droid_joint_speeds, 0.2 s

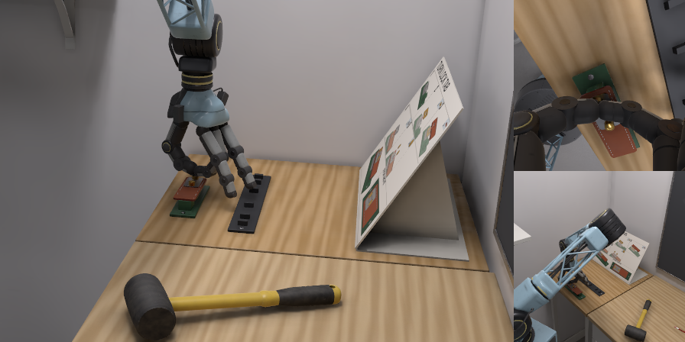R joints 28 57 60 114 113 -53 -66, 635 166 39, 1 -1 -100, 71 -71 1, 0, tips 0 -11 155, 30 107 171, 0 7 157, -30 103 172. Torso joints 589. Camera 405 -1407 604, 21 92 -33, 98 -20 4

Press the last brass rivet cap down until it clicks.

[0.08, -0.10, 0.11, 0.06, 0.07, -0.01, -0.03, 1.00, 0.000, 0.000, 0.000, 0.000, 0.019, -0.011, 0.000, 0.000, 0.000, 0.000, -0.010, 0.007, 0.003]
